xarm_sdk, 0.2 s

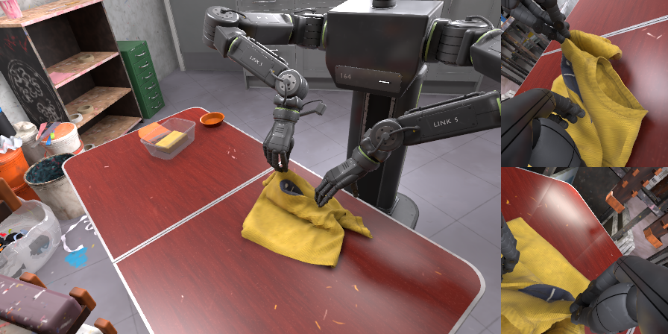R 495 -62 121, 0 0 -100, 99 15 0, 0, tips 12 36 104, 18 42 105, 3 42 105, -11 38 102, -23 40 92. L 461 71 55, 0 0 -100, -64 77 0, 81, tips 13 7 104, 18 -87 105, 3 -89 105, -11 -89 102, -24 -88 86. Base. Camera 1036 291 619, -60 -52 -60, -59 80 -10
right.set_servo_cartesian([495.4, -61.9, 120.9, 179.9, -0.2, 98.4])
right.set_gripper_position(0)
right.move_thumb(12.2, 36.1, 104.5)
right.move_index(17.9, 41.8, 105.4)
right.move_middle(3.0, 42.2, 105.4)
right.move_ring(-10.6, 37.9, 102.0)
right.move_little(-22.7, 39.6, 92.0)
left.set_servo_cartesian([460.9, 71.0, 55.2, 179.9, 0.1, -140.3])
left.set_gripper_position(850)
left.move_thumb(12.7, 6.7, 104.3)
left.move_index(17.8, -86.5, 104.9)
left.move_middle(3.3, -88.7, 105.2)
left.move_ring(-10.8, -88.5, 102.1)
left.move_little(-24.0, -87.5, 86.0)
base.move(0.0, 0.0, 0.0)

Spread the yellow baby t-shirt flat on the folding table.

right.set_servo_cartesian([495.4, -62.0, 120.9, 179.9, -0.1, 98.5])
right.move_thumb(18.7, 73.3, 80.2)
right.move_index(15.3, 19.9, 93.1)
right.move_middle(4.1, 30.7, 99.2)
right.move_ring(-10.5, 37.6, 102.0)
right.move_little(-22.6, 39.6, 92.0)
left.set_servo_cartesian([459.5, 68.9, 55.2, 179.8, 1.3, -137.7])
left.set_gripper_position(601)
left.move_thumb(12.6, -6.6, 104.7)
left.move_index(17.8, -73.0, 105.4)
left.move_middle(3.3, -76.3, 105.2)
left.move_ring(-10.8, -76.2, 102.1)
left.move_little(-23.0, -78.7, 90.1)
